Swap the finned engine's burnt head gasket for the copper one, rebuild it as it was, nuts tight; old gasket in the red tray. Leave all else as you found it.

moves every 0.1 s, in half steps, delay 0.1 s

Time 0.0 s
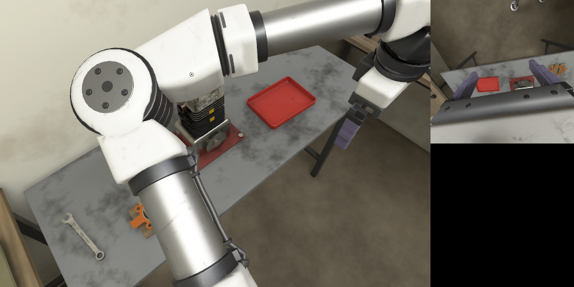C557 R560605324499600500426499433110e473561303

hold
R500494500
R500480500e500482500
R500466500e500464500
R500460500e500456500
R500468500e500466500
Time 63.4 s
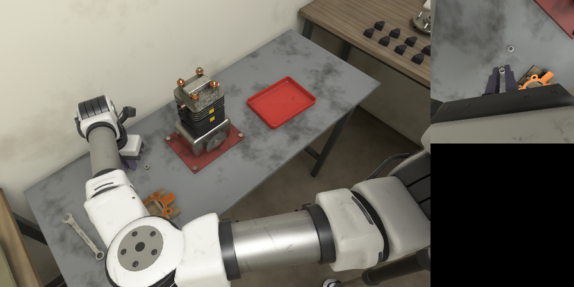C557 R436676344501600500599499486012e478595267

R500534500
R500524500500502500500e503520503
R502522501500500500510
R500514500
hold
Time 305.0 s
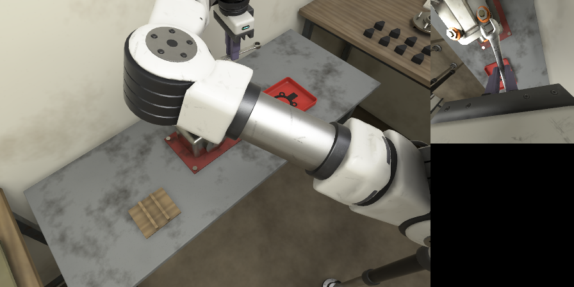C557 R508626397500600500456500590012e485558309

R493500492
R490500497500498500500
R484500500498490499500
R481500508497482500500
R477500512499474502500
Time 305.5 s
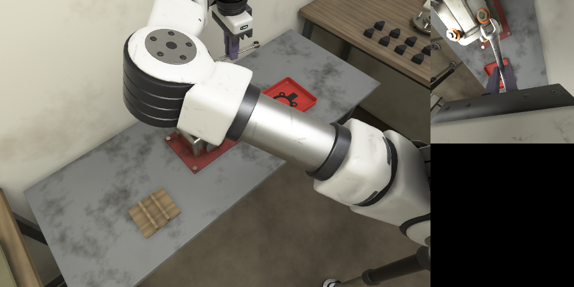C557 R507626397501600501453500588012e484558309

R472502516499468502500
R469500516499464502500
R467502515497462503500
R467502512497462503500
R476500501497474503500
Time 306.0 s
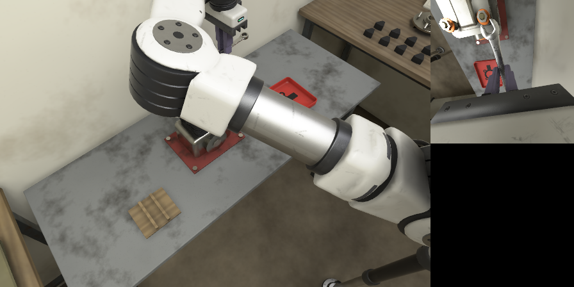C557 R502626403501600500428501569012e486558313

R483500492
hold
R490502487497498503500
hold
hold
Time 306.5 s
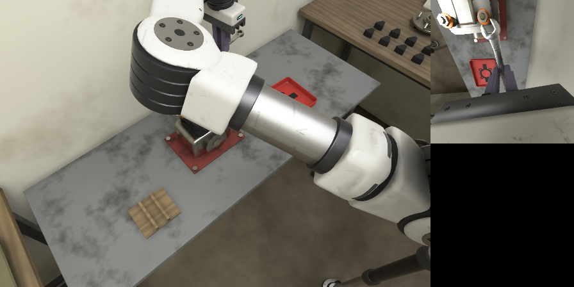C557 R501626403501600502426499567012e486558313

hold
R491502492
R494502498
R497502500
R502500501496502502500
R515500491499520502500
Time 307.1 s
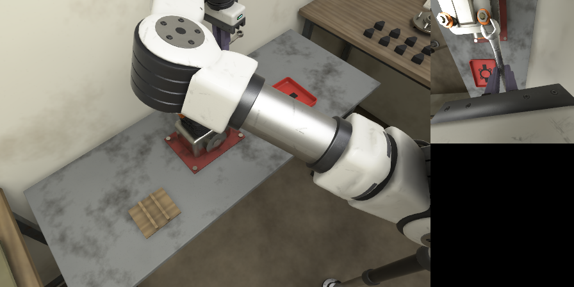C557 R501626403500600500425500566012e486558314

R526500477499542502500
R532500467500554500500
R529498464500554500500
R517500475500534500500
R506500489500514500500
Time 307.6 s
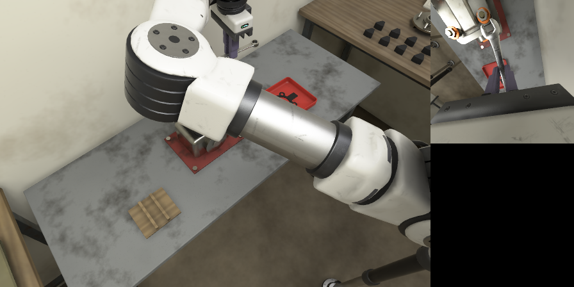C557 R507626397500600500455500589012e485557309

hold
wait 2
R500498500
R500496500
R500496497
R497498495
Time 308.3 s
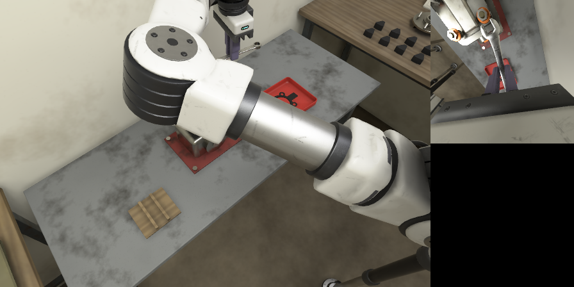C557 R507626397500600500456500590012e485557309

R493498499500496500500
R489498507500490500500
R487500513500484500500
R483500517500478500500
R481500521500472500500
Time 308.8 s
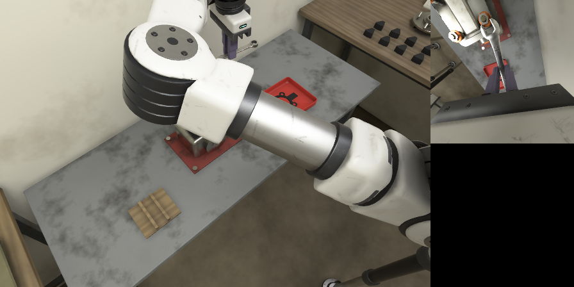C557 R506626397500600500451500587012e485557309

R478500521500466500500
R475500521502464501500
R476500517502466501500e502506510
R482500509502478501500
R493500499
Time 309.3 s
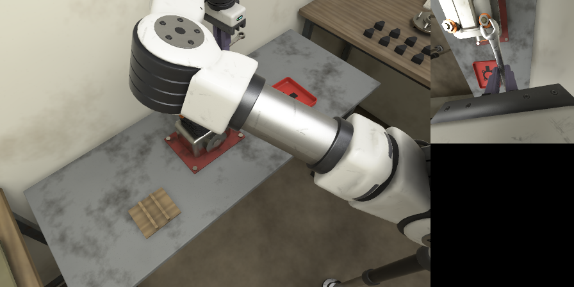C557 R500626402500600500425500567012e486558313

hold
hold
hold
R497500495
R496500489
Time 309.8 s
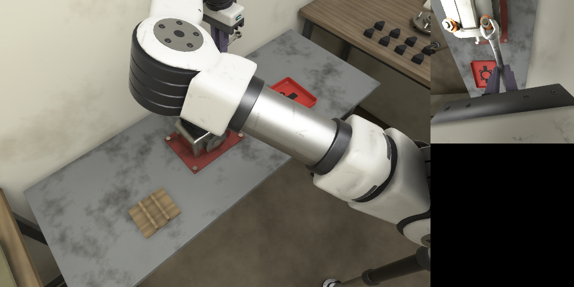C557 R500626402500600500425500566012e486558313

R496498489
R499498492
R502500494500506500500
R508500491500516500500
R515500484500530500500
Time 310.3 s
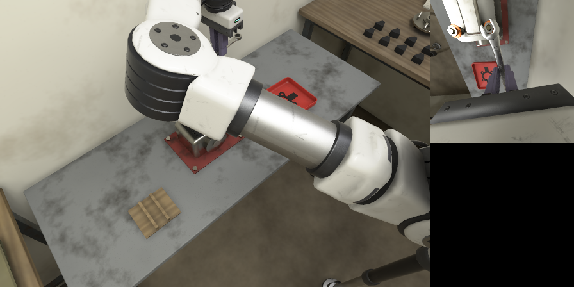C557 R500626399500600500428500570012e485557310

R520500478500544500500
R526500467497556500500
R526500462496560499500
R523500459496560499500
R520500457496560499500
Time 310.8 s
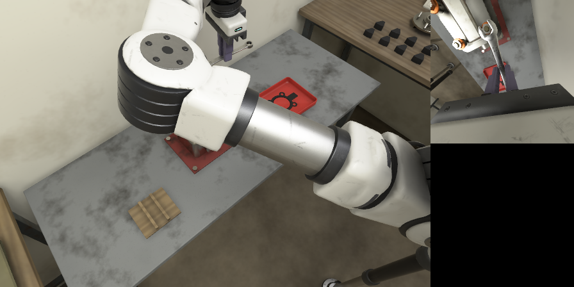C557 R503626395499600502456498590013e484558306

R518500453496560499500
R513500452496560499500
R509500451493560499500
R505500450493556499500
R503500461493540499500
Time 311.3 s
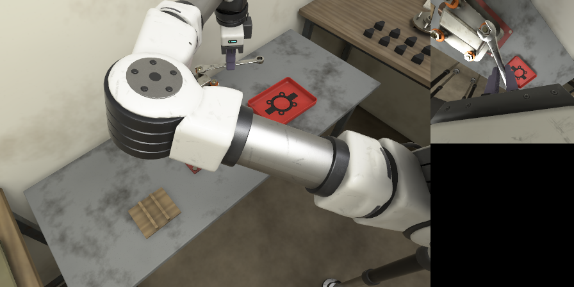C557 R506626387500600503501497600014e482559299

R501500473
hold
hold
R501500486494500501500
R502500491494492501500
R501500498494484501500
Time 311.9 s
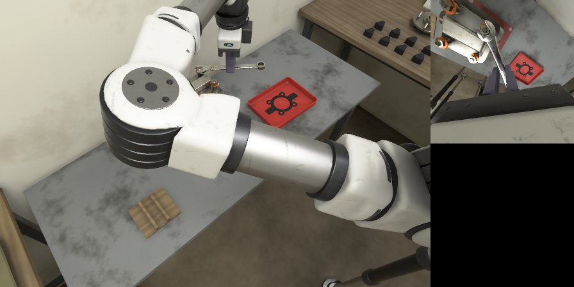C557 R506626385500600503510497599014e481560296

R501500506496480499500
R498500509497482500500
R500500510498484499500
R507500508500490500500
R515500507
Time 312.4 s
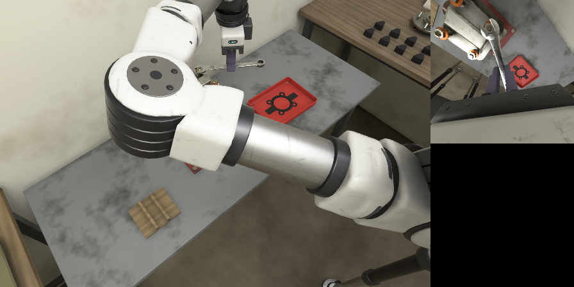C557 R506626387500600500494500600012e482559300

R519500505
R517496504
R512480502
R505464494500502500500
R499464466500508500500e496490466
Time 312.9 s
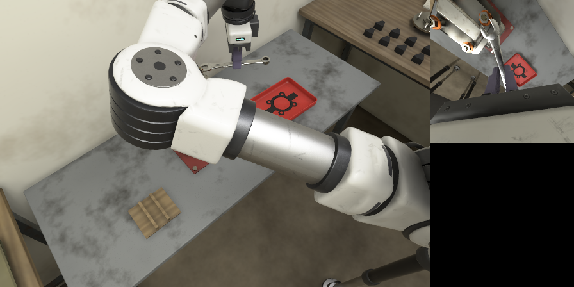C557 R510624388500600500493500600012e483558301

R496478435498516499500
R492492411498522499500
R494498405500524500500
R497506415500520500500
R497512433500516500500
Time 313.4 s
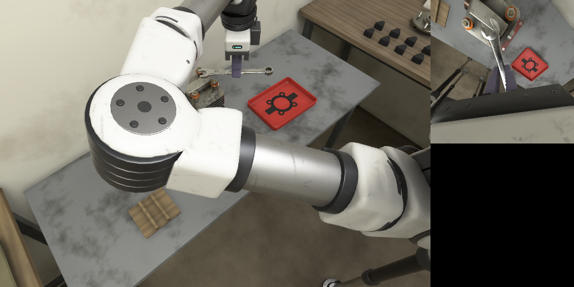C557 R509619370500600501509499600012e481556281

R497522462497510500500
R498526483
R500524497
R500520500
hold
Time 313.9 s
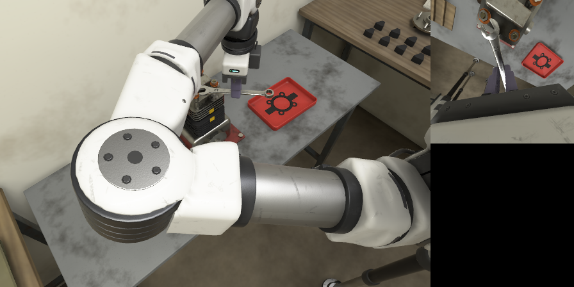C557 R509625363500600499515501599012e480559277

hold
R500500500
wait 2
R497500497
R493500499
R492500504500496500500
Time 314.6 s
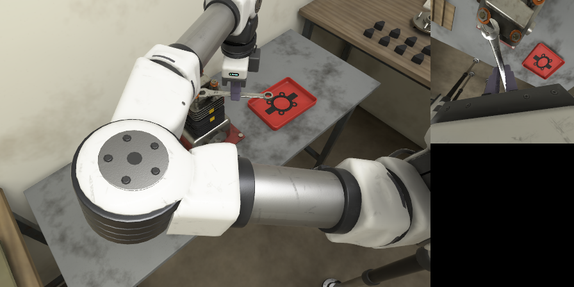C557 R508626362500600500515500599012e480559277

R494500511500490500500
R496500517500482500500
R497498523501476498500
R496498527501470498500
R493500531502468501500
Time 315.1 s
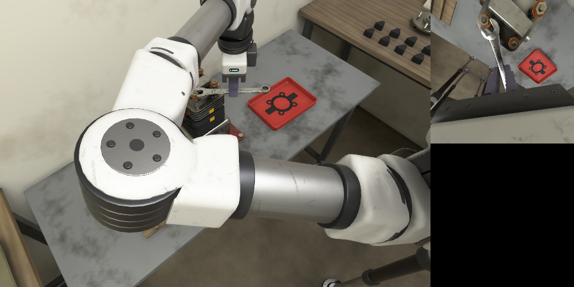C557 R507626366501600499500501600012e480558279

R490500531502466501500
R487500528502466501500
R489500517502478501500
R493500505
hold
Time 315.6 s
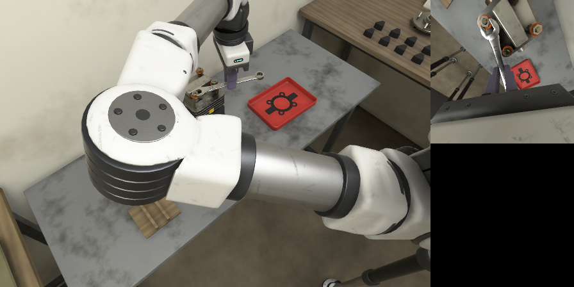C557 R505626371500600499474501597012e481556285

hold
hold
R495500496
R491500492
R491498492
R492498494
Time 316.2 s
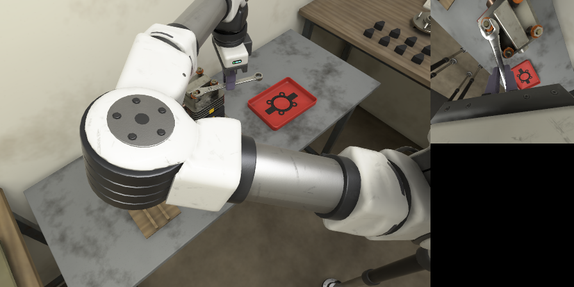C557 R504626371500600500475500597012e481556284

R498500493500506500500e496510492
R502500488500516500500
R502500478500532500500
R502500468500546500500
R501500460499556502500
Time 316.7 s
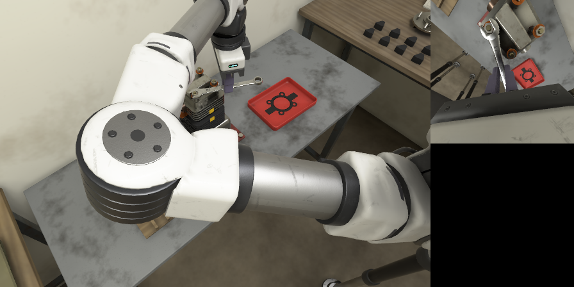C557 R504626368500600501485499599012e480558280

R497500459499558502500
R493500458497558500500
R489500460497560500500
R484500459497560500500
R480500461499560502500
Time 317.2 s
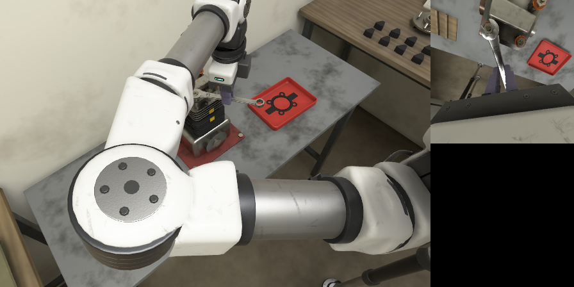C557 R503626359500600501533499594013e480561271

R476500463499560502500
R474500466497560503500
R470500468497560503500
R467500468497560503500
R463500473497560503500
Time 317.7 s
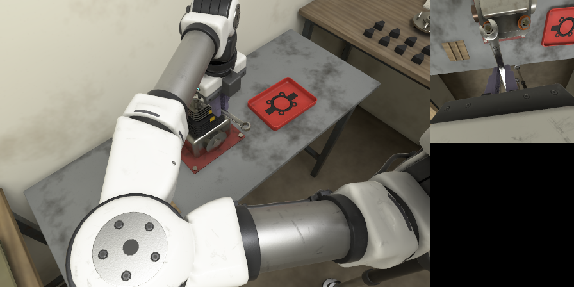C557 R498626350501600501577499564013e481567260

R460500476497560503500
R458500479497562503500
R455500482499562504500
R453500485499562504500
R451500491499562504500
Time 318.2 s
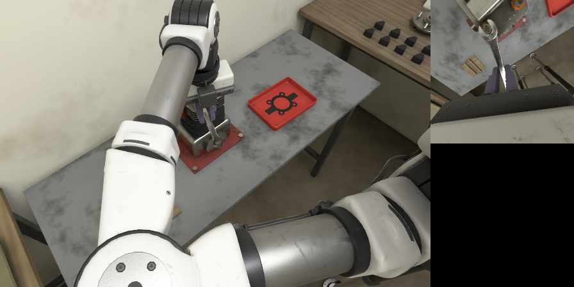C557 R490626346502600501598498520013e482571255

R448500494499562504500
R447500499499562504500
R448500504499562504500
R447500509499562507500
R447500514499562507500e493514515
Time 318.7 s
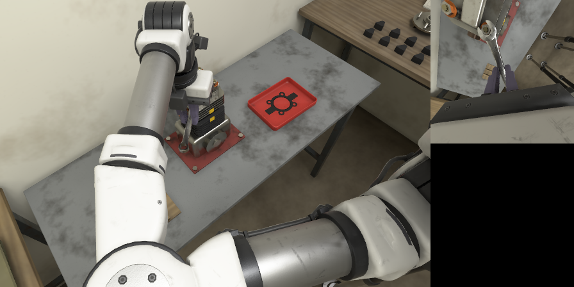C557 R482626345503600500597497475014e481573255

R451500517501558506500
R463500514501540506500
R474500510502520507500
hold
hold
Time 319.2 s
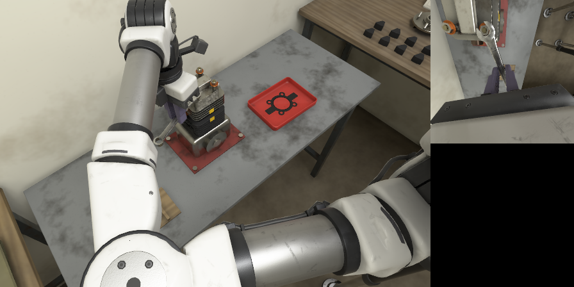C557 R476626347502600499582497443014e480576258

R485500503503498505500
R489500501503490505500
R497500497502482504500
R504500495502478504500
R508500493500480503500
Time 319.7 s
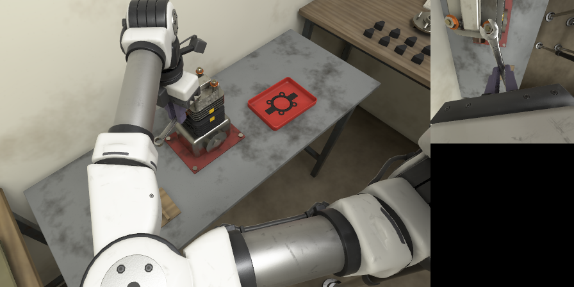C557 R476626347501600500588499452013e480576257

R506500492499484502500
R503500490
R500500484500496500500
R497500482
R498496483
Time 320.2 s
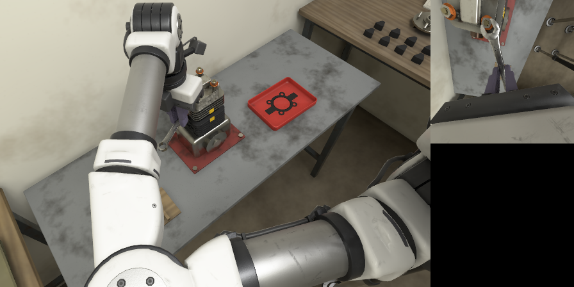C557 R477626344500600500592500460012e482575253

R501478493500496500500
R506460502500488500500
R523464519500468500500
R540480533500446500500
R550496543498430499500
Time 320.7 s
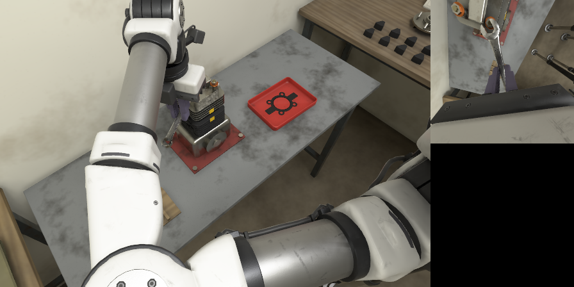C557 R480620345500600500597500474012e482571254

R550500546500424497500
R552500547501424498500
R553498546503424500500
R553498546500424500500
R553500546500424500500
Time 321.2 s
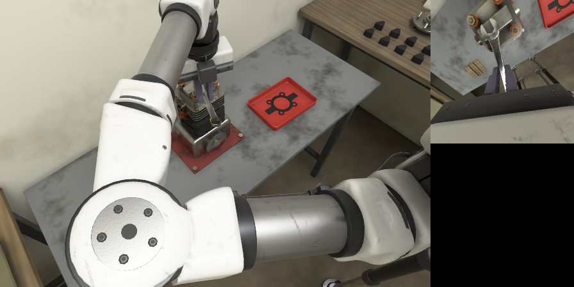C557 R494619357500600500590500544012e480563268

R553500546501422498500
R553500546501422498500e501478552
R552498544501424498500
R552498547501424498500
R553498546500422500500e509476562
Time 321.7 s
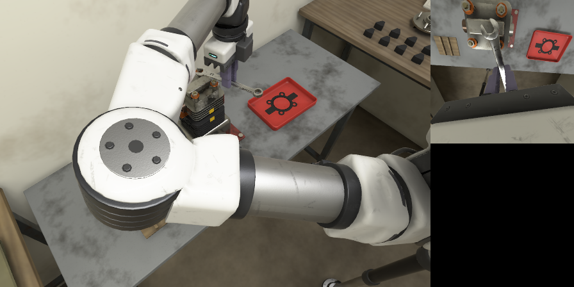C557 R507619369500600500543500590012e481556282

R553500546500424500500e503502564
R550502543500428500500e500510557
R542506537501436498500
R528516525501456498500
R516528513501478498500
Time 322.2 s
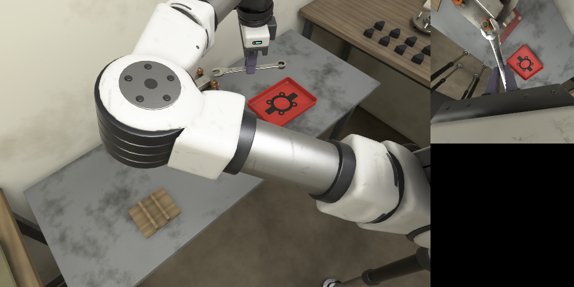C557 R518621379500600500487500599012e482555296

R506530505500492500500
R502522501
R500510500
hold
hold
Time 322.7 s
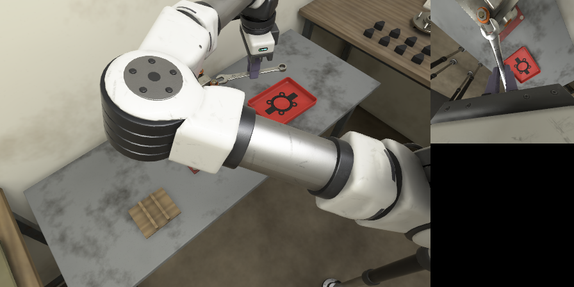C557 R519626379500600500484500599012e482557297

R500498497500502500500
R501496496
R498496493500502500500
R494498495
R492500501500496500500
R492500509500490500500
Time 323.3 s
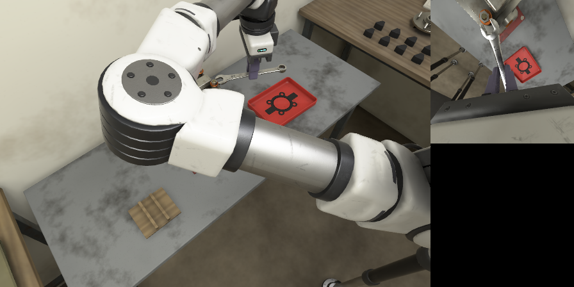C557 R518625378500600500485500599012e482557296

R492500517500484500500
R490500522500478500500
R487500526500472500500
R486500527502468501500
R483500527502464501500
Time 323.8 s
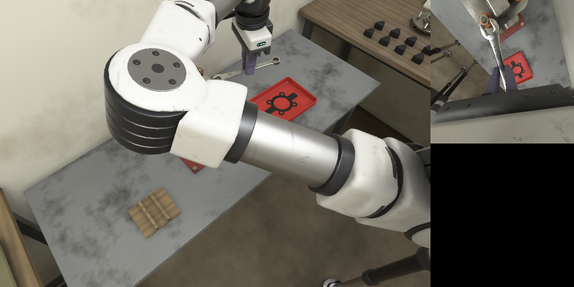C557 R516625383500600499463501593012e483556300

R483498525502466501500
R487498513502478501500
R493500502
hold
R498500499
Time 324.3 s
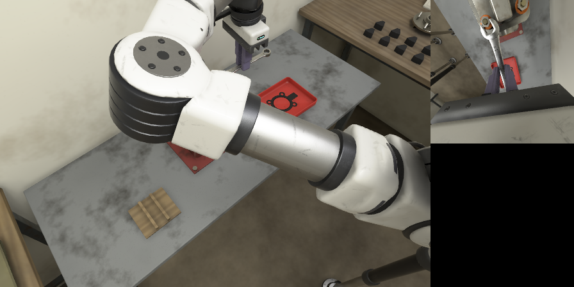C557 R514625386500600500448500585012e483555301

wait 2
R497500495
R493500492
R492498491
R495498493
R499500492500506500500
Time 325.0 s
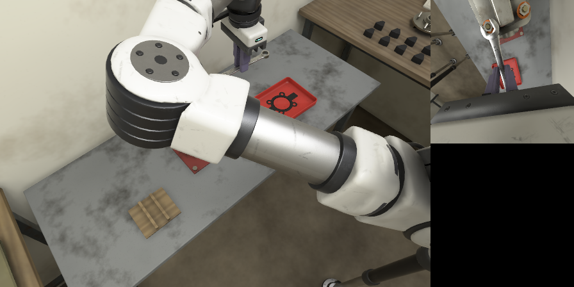C557 R512625384500600500448500585012e483555299

R506500489500516500500
R511500480500532500500
R514500470500546500500
R513500464498556499500
R510500462497558500500
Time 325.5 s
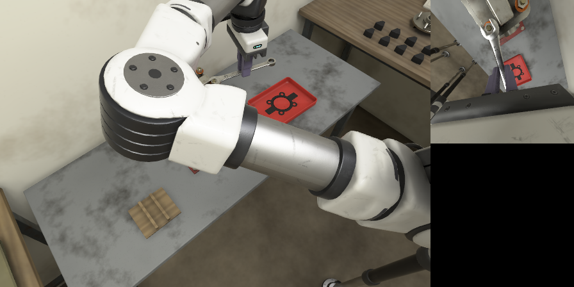C557 R514625380500600501471499596012e482555296

R506500461499558502500e489518466
R503500458499558502500
R497500459497558500500
R494500459497558500500
R490500458497558500500
